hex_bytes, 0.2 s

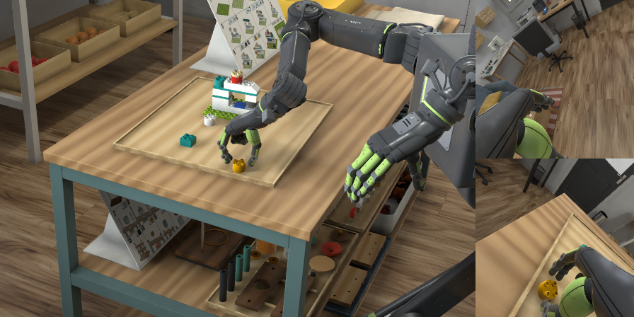R 43 874 1567, 0 100 -1, -95 0 32, 41, tips 15 19 124, 24 75 126, 6 75 126, -10 40 66, -21 39 60. L 268 619 1039, 0 100 0, 98 0 19, 96, tips 15 12 123, 21 -106 124, 4 -106 125, -13 -107 122, -28 -104 102. Base. Camera 912, 2 49 87, 100 -4 0

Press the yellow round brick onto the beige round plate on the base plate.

80080286A800800800934800800800800800800800800800800800800800800800800800800800800800000800800800800800800800800800800800800800800800800800800
